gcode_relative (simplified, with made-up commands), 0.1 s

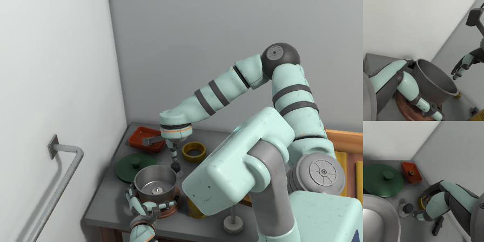R 542 -370 90, -1 0 -100, 54 -84 0, 36, tips 13 15 104, 18 63 105, 3 64 105. L 530 -247 49, -8 -98 -17, -100 8 0, 81, tips 13 25 95, 18 -103 95, 3 -104 96. Base. Camera -81 553 1072, 42 -66 -62, -86 -50 -5

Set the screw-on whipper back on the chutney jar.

T1 G91 G1 X0.1 Y-0.5 Z-6.0 A0.2 B0.2 C0.8 S36.1
